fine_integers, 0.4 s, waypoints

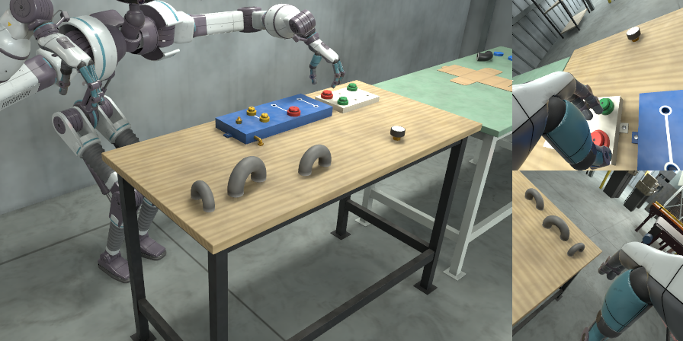R 460 -519 1129, 0 0 -100, 100 0 0, 119, tips 21 -14 152, 30 130 154, 6 130 155. L 740 471 953, -1 0 -100, -97 -26 1, 60, tips 21 -18 153, 34 -98 155, 9 -99 155. Base. Camera 1589 -1395 1640, -47 74 -48, 84 54 2
46029,-51860,112913,22213,22215,23,11900,2126,-1355,15192,2996,12956,15362,572,13024,15452,73997,47143,95291,24854,-19125,-92,6003,2076,-1813,15292,3401,-9838,15454,888,-9875,15460,0,0,0

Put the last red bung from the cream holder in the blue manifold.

46054,-51868,112905,22210,22211,2,11900,2124,-1353,15192,2996,12954,15362,572,13023,15453,74051,51126,94405,24869,-19129,-95,6042,2086,-1784,15292,3400,-9861,15456,885,-9885,15457,-1,2,0
